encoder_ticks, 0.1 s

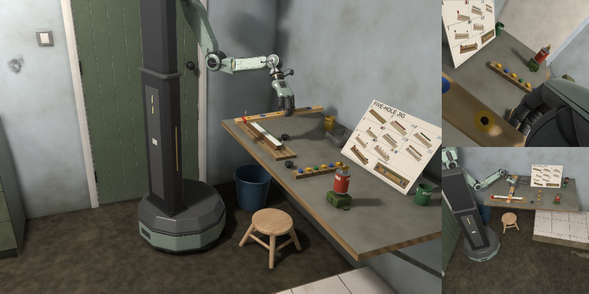R joints 71 21 82 -26 -75 47, 217 -617 166, 1 -3 -100, -45 -89 2, 38, tips 19 27 148, 30 84 150, 8 84 150, -13 51 68. Torso joints 828. Base. Camera -1307 -1752 854, 62 66 -43, 73 -68 2
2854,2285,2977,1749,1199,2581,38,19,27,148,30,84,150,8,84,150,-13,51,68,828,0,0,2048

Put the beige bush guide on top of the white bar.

2848,2288,2974,1727,1182,2616,23,22,59,138,29,68,146,7,68,144,-13,51,68,828,0,0,2048
